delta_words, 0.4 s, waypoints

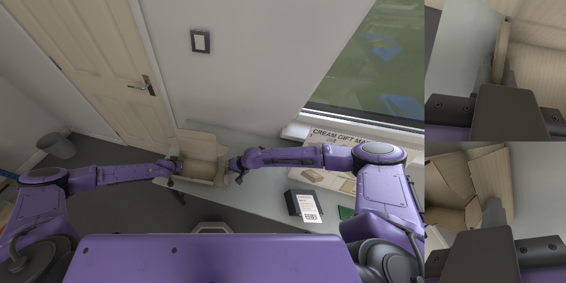R 86 709 299, -42 90 8, 89 43 -16, 0. L -196 745 374, 7 82 57, 98 4 -18, 14. Base. Head 0 55. Camera 768, 0 82 57, 100 0 0

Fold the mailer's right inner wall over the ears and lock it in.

R right 21 down 43 near 2 tipnear 1 tipright 6 open 2 L left 1 down 10 away 2 tipaway 1 tipleft 1 close 6 B500500499
